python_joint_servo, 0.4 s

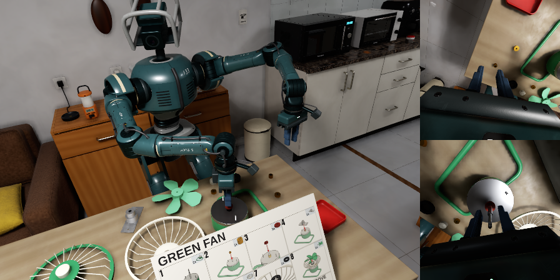R joints 81 15 -79 61 78 -93 -6, 578 -92 124, 0 0 -100, 77 -64 -1, 35. L joints 109 37 -114 78 -73 81 37, 549 238 196, 0 0 -100, 1 -100 0, 29. Torso joints 414. Base. Camera 1121 -482 759, -72 45 -52, 57 81 -9
right.servo_j([1.405, 0.262, -1.384, 1.060, 1.366, -1.615, -0.097])
right.gripper.move(0.035)
left.servo_j([1.897, 0.638, -1.993, 1.356, -1.267, 1.419, 0.648])
left.gripper.move(0.029)
torso.move(0.414)
base.move(0.000, 0.000, 0.000)

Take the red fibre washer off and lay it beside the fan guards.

right.servo_j([1.395, 0.264, -1.386, 1.064, 1.359, -1.605, -0.096])
